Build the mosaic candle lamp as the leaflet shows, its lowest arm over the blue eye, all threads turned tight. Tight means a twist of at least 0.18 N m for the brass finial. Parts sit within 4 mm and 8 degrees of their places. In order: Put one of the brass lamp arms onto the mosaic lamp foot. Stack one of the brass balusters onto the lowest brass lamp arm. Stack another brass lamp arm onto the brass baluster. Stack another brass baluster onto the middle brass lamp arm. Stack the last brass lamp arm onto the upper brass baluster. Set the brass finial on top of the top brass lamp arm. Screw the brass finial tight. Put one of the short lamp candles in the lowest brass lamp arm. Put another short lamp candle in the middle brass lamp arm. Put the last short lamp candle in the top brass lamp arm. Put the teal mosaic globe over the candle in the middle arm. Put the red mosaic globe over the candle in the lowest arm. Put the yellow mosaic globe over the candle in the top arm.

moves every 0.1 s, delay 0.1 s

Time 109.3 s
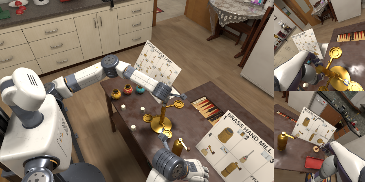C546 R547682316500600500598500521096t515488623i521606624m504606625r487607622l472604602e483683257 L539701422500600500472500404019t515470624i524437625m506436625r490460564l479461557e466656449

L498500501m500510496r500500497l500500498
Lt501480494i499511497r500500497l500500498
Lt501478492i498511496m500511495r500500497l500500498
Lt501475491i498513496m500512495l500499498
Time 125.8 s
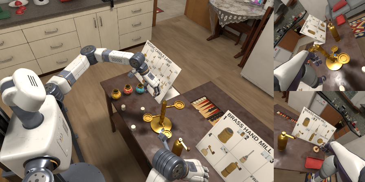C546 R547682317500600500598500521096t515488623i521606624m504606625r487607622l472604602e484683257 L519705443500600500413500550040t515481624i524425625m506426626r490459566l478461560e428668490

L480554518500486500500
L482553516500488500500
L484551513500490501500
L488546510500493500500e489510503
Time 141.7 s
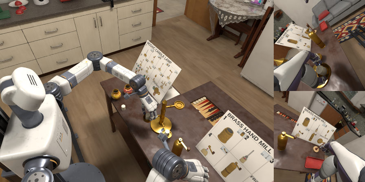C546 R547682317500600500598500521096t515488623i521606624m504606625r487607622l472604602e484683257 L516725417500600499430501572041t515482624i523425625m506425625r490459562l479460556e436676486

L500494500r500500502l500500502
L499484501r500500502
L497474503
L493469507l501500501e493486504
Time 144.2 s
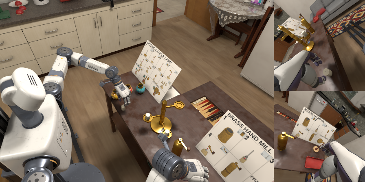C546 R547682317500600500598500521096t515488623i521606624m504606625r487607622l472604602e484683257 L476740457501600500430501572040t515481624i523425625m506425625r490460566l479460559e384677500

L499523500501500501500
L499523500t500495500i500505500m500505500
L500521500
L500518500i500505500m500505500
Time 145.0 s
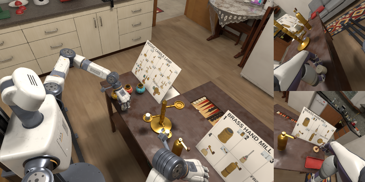C546 R547682317500600500598500521096t515488623i521606624m504606625r487607622l472604602e484683257 L476753458500600501430499572025t515474624i523434626m506434625r490460566l479460559e387679500

Lt500501500i500501500m500505500
Lt500495499i500503499m500502499
Lt501485496i499506498m500505497r500500498l500500499
Lt501481495i499508498m500506497r500500497l500500497
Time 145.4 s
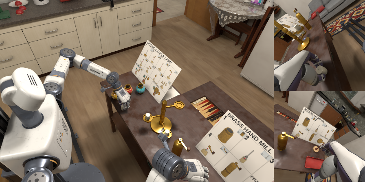C546 R547682317500600500598500521096t515488623i521606624m504606625r487607622l472604602e484683257 L476753458500600501430499572023t515475625i524436626m506437626r490460566l479460559e387679500

hold
L501494500i499509497m500508497r500500497l501500498
L502484499r500500497l501499498
L507472498500499500500l500499498
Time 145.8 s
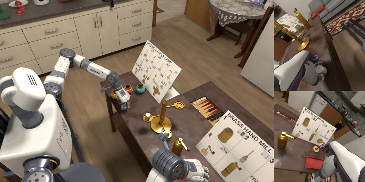C546 R547682317500600500598500521096t515488623i521606624m504606625r487607622l472604602e484683257 L476752458500600501430499572020t515472624i524436625m506437625r490460563l479460556e387679500

L513462496t502483495r500500497l500500498e506492501
L521454494500498500500l500500498e515493501
L527451493500498500500t502482495r500500497l500500498e522492501
L531453492500498500500i498510498l500499498
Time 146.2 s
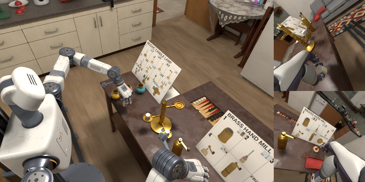C546 R546682317500600500598500521096t515488623i521606624m504606625r487607622l472604602e484683257 L482736456500600501429500570020t515472624i524436625m506437625r490460559l479460553e391676500

L535454490500498500500i498510497r500499498
L538456488500498500500t502481494m500509496l500499499
L540460487500498500500l500499499
L543464486500498500500t502480494r499499499
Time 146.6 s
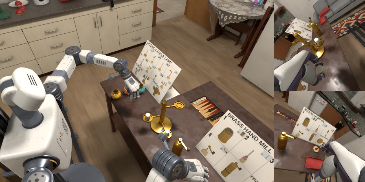C546 R547682317500600500598500521096t515488623i521606624m504606625r487607622l472604602e484683257 L496718452500600501427499568020t515472624i524437625m506437625r491459557l478459551e406673498

L545467485500498500500i498511497e548488487
L548469485500498500500r499499499e547484484
L549473484500497500500t503479493m499510496r500498499
L551476483500496499500t503477492i498512496
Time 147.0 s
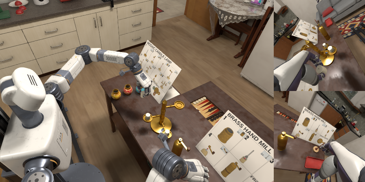C546 R547682317500600500598500521096t515488623i521606624m504606625r487607622l472604602e484683257 L511707447499600500425499567020t515472624i524436626m506437625r490458556l478458551e420669494

L551480482501494499500
L552483482501492500500
L553487480501489500500
L554492480501486500500e543487462
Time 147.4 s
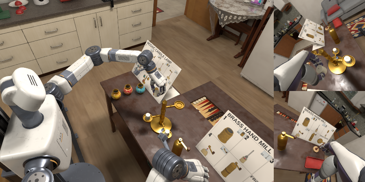C546 R547682317500600500598500521096t515488623i521606624m504606625r487607622l472604602e484683257 L534697439499600500420499559020t516471624i524436626m506437625r490457556l478458551e444664480

L553497480501483499500e538488461
L549502482501482499500e533490461
L543507483501481499500e529497463
L532511488501484500500e522501470
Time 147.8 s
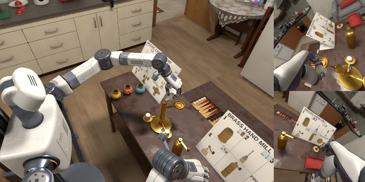C546 R547682317500600500598500521096t515488623i521606624m504606625r487607622l472604602e484683257 L552696431498600501410498543020t516471624i524436626m506437625r490457556l478458551e455660468

L521516492500489500500e514503480
L511514496500494499500e507504491
L504508499
hold
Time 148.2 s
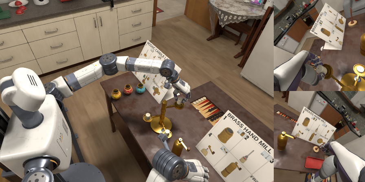C546 R547682316500600500598500521096t515488623i521606624m504606625r487607622l472604602e484683257 L562701427498600501404498527020t516471624i524436626m506437625r490457556l478458551e462661458

hold
hold
L501504501497500500500
L501508502495499500500
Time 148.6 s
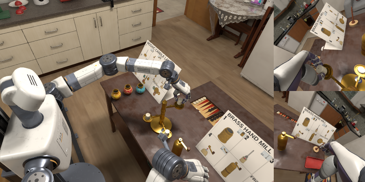C546 R547682317500600500598500521096t515488623i521606624m504606625r487607622l472604602e484683257 L562702427499600501404498527020t516471624i524436626m506437625r490457556l478458551e462662459

L501510502495499500500
L501509501
L500509500
L500508499
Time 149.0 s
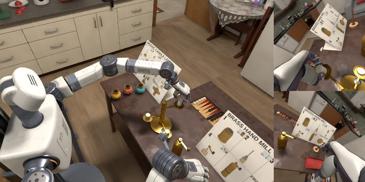C546 R547682317500600500598500521096t515488623i521606624m504606625r487607622l472604602e484683257 L562705428498600496404500526020t516471624i524436626m506437625r490457556l478458551e462665460

L500505500t501478493i498513496
hold
L500502500
hold
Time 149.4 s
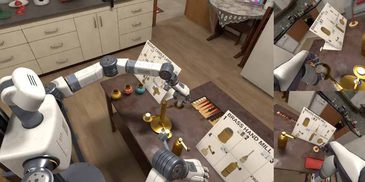C546 R546682317500600500598500521096t515488623i521606624m504606625r487607622l472604602e484683257 L562706428499600496404500526020t515471624i523436626m506437625r490457556l478458551e461665460

hold
L500502503
L499502505
L499502507
L499502507
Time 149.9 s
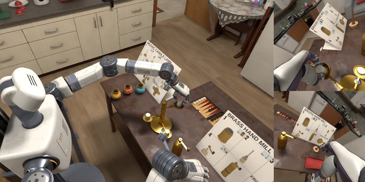C546 R546682316500600500598500521096t515488623i521606624m504606625r487607622l472604602e484683257 L562706428499600496404500526020t515471624i523436626m506437625r490457556l478458551e461665460

L499502508
L499503508500500500500
L499503507
hold
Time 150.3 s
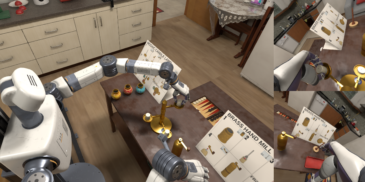C546 R547682316500600500598500521096t515488623i521606624m504606625r487607622l472604602e484683257 L562706429499600495404500527020t516471624i524436626m506437625r490457556l478458551e461665461

L499503506
hold
hold
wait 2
Lt500479493i498515495
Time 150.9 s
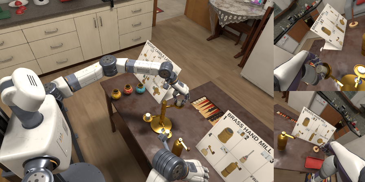C546 R547682316500600500598500521096t515488623i521606624m504606625r487607622l472604602e484683257 L562706429499600495404501527020t516471624i524435626m506437625r490457556l478458551e460666461

hold
hold
hold
hold
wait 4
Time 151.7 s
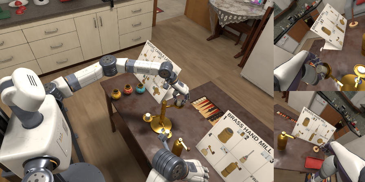C546 R547682316500600500598500521096t515488623i521606624m504606625r487607622l472604602e484683257 L562706430499600495404501527019t516471624i524436626m506437625r490457556l478458551e460666461

hold
hold
hold
L500503506
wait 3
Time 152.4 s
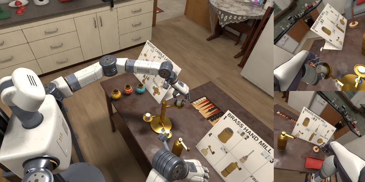C546 R546682316500600500598500521096t515488623i521606624m504606625r487607622l472604602e484683257 L562706430499600495404501527019t516471624i524436626m506437625r490457556l478458551e461666461

hold
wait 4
L500504502
L501504499
L501503496
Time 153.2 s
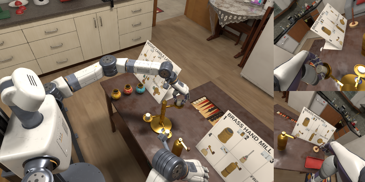C546 R546682316500600500598500521096t515488623i521606624m504606625r487607622l472604602e484683257 L562706430499600495404501527019t516471624i524436626m506437625r490457556l478458551e461666461

L502503496
hold
hold
L500502499
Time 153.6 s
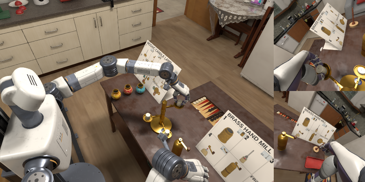C546 R546682317500600500598500521096t515488623i521606624m504606625r487607622l472604602e484683257 L562706429499600495404500526019t515471624i524437626m506437625r490457556l478458551e461666460

hold
hold
Lt500489497i499507498m500505498
Lt501500500i500500501m500501500
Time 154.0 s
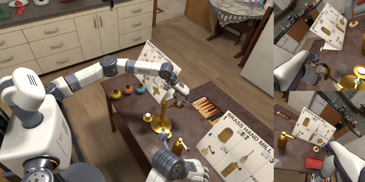C546 R546682317500600500598500521096t515488623i521606624m504606625r487607622l472604602e484683257 L562706428499600495404500526020t515471624i524437626m506437625r490457556l478458551e461666460

Lt500502500i500498500m500498500
Lt500504500i500496500m500496500
Lt500509500i500489499m500489500r500501502l500501501
Lt501509500m500489500r500504504l501503503
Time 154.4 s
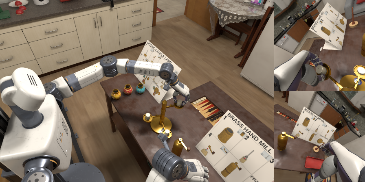C546 R547682317500600500598500521096t515488623i521606624m504606625r487607622l472604602e484683257 L562707428499600495404500526027t514475624i524433626m506434625r490457556l478458551e461666460

Lt501505500i499494500m500493500r500501505l500501504
Lt500501500r500501503l500501503
Lt500499500r500499505l500499504
Lm501501500l501501504
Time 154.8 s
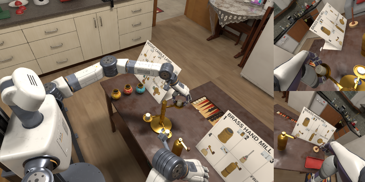C546 R547682317500600500598500521096t515488623i521606624m504606625r487607622l472604602e484683257 L562707428499600495404500527041t515482624i523425626m506425625r490459561l478460555e461666460

Ll501501504
Lr500500502
L500495500r500501501
L500485501r500501501
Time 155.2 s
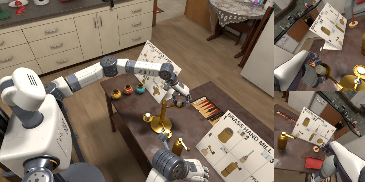C546 R547682317500600500598500521096t515488623i521606624m504606625r487607622l472604602e484683257 L562707428499600495404500527040t515481624i523425626m507426625r490459565l479461559e461666460

L498475504t500508500i500492500m500492500r500501501
L494469508e496483503
L487467516501500500500e490482511
L479466526e480482521
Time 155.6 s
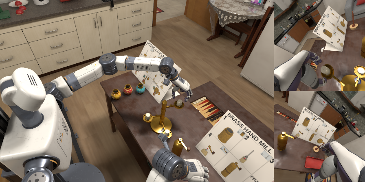C546 R547682316500600500598500521096t515488623i521606624m504606625r487607622l472604602e484683257 L560695431499600496404500527055t515488624i523418626m507418625r490460566l479461559e459660462

L471471536501500500500
L466478542
L464488544
L463497545
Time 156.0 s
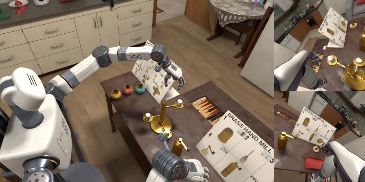C546 R546682317500600500598500521096t515488623i521606624m504606625r487607622l472604602e484683257 L548686447499600497404500526056t515489624i523418626m507418625r490460566l479461559e448657475

L463504546e460505533
L463510545
L464513544
L464517543
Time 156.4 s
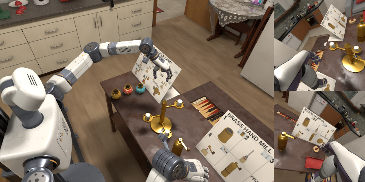C546 R547682317500600500598500521096t515488623i521606624m504606625r487607622l472604602e484683257 L535689463499600497404500527056t515489624i523418626m507418625r490460566l479461559e436659485

L465521543
L466525542
L468529540
L469533538501500500500e466511512
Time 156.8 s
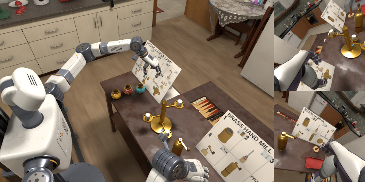C546 R547682317500600500598500521096t515488623i521606624m504606625r487607622l472604602e484683257 L520699481499600497404500527056t515489624i523418626m507418625r490460566l479461559e418667495

Re499498498 L471538535
L474541533502500500500
L479544527
L483545522502500500500
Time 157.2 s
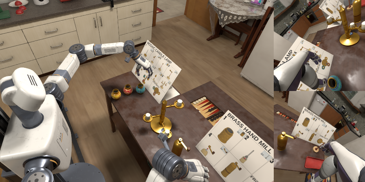C546 R546682317500600500598500521096t515488623i521606624m504606625r487607622l472604602e483683257 L510715494499600499404500527056t515489624i523418626m507418625r490460566l479461559e406671498

L489541515
L494534508
L497523503
L499511500
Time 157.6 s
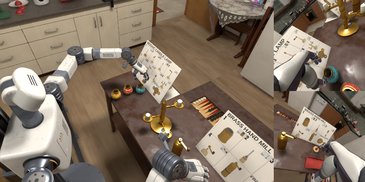C546 R547682317500600500598500521096t515488623i521606624m504606625r487607622l472604602e483683257 L506728499499600500404500527056t515489624i523418626m507418625r490460566l479461559e403675499

L500503500
hold
hold
L501508500
L501517500
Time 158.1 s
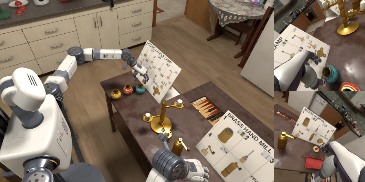C546 R547682317500600500598500521096t515488623i521606624m504606625r487607622l472604602e483683257 L506729499500600500404500527056t515489624i523418626m507418625r490460566l479461559e403675499

L500523500
L500522500500500499500t500494500i500504500m500505500
L500521500
L500517500i500505500m500505500
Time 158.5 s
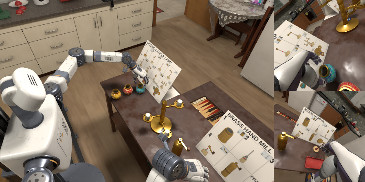C546 R547682317500600500598500521096t515488623i521606624m504606625r487607622l472604602e483683257 L507738499500600500404500527052t515486624i523419626m507420625r490460566l479461559e404678499

L500511500t500496500i500505500m500505500
Lt500496500i500506500m500505500
Lt500496500i500506500m500505500
Lt500496500i500506500m500505500
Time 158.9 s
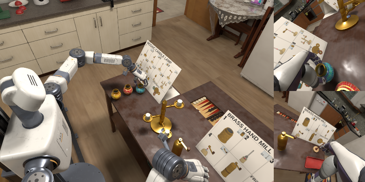C546 R547682317500600500598500521096t515488623i521606624m504606625r487607622l472604602e483683257 L507742499500600500404500527040t515482624i523426626m507426625r490460566l479461559e404679498

Lt500501500i500506500m499500500
Lt500495499i500503499m500502499
Lt501485497i499506498m500506498r500500498l500500498
Lt502477495i499509497m500509497r500500497
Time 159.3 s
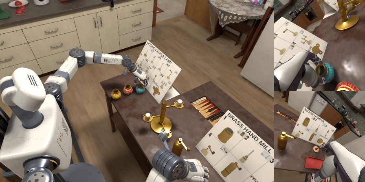C546 R547682317500600500598500521096t515488623i521606624m504606625r487607622l472604602e483683257 L507741499500600500404500527038t515482624i524429626m506428625r490460566l479461559e404679498

Lt501483497i499508498m500507498l501500497
L500494499t501482496i499509498m500509497r500500497
L500484499r500500497l501499497
L502470495t502482496i499510498r500500497
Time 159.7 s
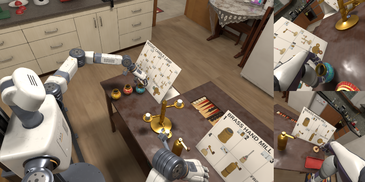C546 R547682317500600500598500521096t515488623i521606624m504606625r487607622l472604602e483683257 L507740499500600500404500527036t515480624i524429625m507428625r490460562l479461556e404678499

L503458489t502481496r500500497l500500498
L504451482t502479495i499511497m499510497r500500497l500500498
L505447477t503477494i498512497m499511497l500500498e502485499
L505449471t503476494r500499498l500499498e504484499
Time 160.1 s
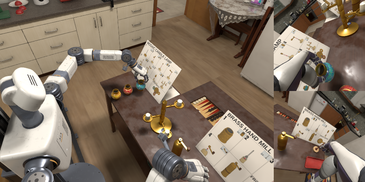C546 R547682317500600500598500521096t515488623i521606624m504606625r487607622l472604602e483683257 L507727495501600500404501527036t515480624i524429625m506428625r491460559l479460554e403675499

L505452466i498512497e508483498
L505456461l500499499e509488498
L506459457r499499499l500499499e512489497
L506463454e515487496
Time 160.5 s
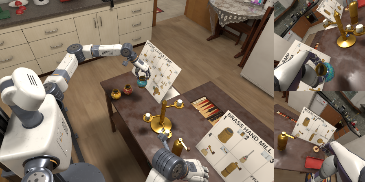C546 R547682317500600500598500521096t515488623i521606624m504606625r487607622l472604602e483682257 L510705480501600500404501527035t515479624i524429625m506429625r491459557l479459552e407668498

L506467451
L506471448r500498499
L506475446
L506482445
